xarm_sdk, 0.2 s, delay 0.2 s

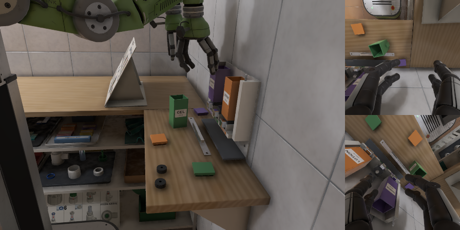R 510 63 244, 9 10 -99, -80 60 -1, 69, tips 18 -72 146, 18 13 147, -18 13 146, -18 -66 147. L 481 250 247, 11 0 -99, 1 100 0, 72, tips 18 75 146, 18 -13 147, -18 -13 147, -18 70 147. Base. Camera 344 -684 404, 12 91 -40, 99 -12 2
right.set_servo_cartesian([509.9, 62.8, 244.3, -179.3, 7.5, -126.8])
right.set_gripper_position(463)
right.move_thumb(18.3, -71.8, 146.0)
right.move_index(18.4, 12.9, 146.6)
right.move_middle(-18.4, 12.6, 146.2)
right.move_ring(-18.4, -66.1, 146.9)
left.set_servo_cartesian([480.9, 249.7, 247.2, 179.8, 6.1, 179.2])
left.set_gripper_position(485)
left.move_thumb(18.2, 75.2, 145.5)
left.move_index(18.4, -12.8, 146.8)
left.move_middle(-18.4, -13.2, 146.5)
left.move_ring(-18.4, 70.4, 146.6)
base.move(0.0, 0.0, 0.0)

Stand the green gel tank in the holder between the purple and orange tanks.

right.set_servo_cartesian([482.5, 106.5, 185.5, -180.0, 6.7, -94.0])
right.set_gripper_position(459)
right.move_thumb(18.3, -71.9, 145.9)
right.move_index(18.4, 12.7, 146.7)
right.move_middle(-18.4, 12.4, 146.2)
left.set_servo_cartesian([480.9, 249.5, 247.3, 179.8, 6.2, 179.2])
left.set_gripper_position(482)
left.move_thumb(18.6, 75.3, 145.8)
left.move_index(18.4, -12.6, 146.4)
left.move_middle(-18.4, -13.1, 146.6)
left.move_ring(-18.4, 69.6, 146.3)
base.move(0.0, -0.1, 0.0)
